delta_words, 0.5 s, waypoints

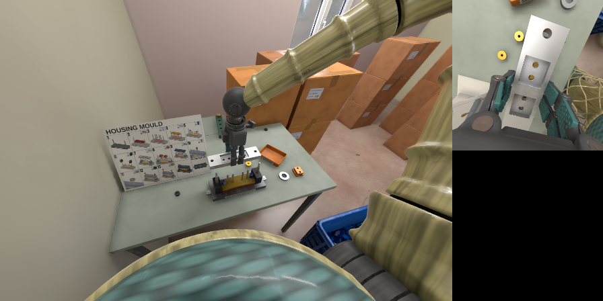R 33 453 409, 0 100 -1, 27 -1 -96, 56. Base. Head -13 46. Camera 623, 0 72 69, 100 0 0

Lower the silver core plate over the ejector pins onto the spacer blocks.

R right 14 down 6 near 31 close 9 B500500499 E501500
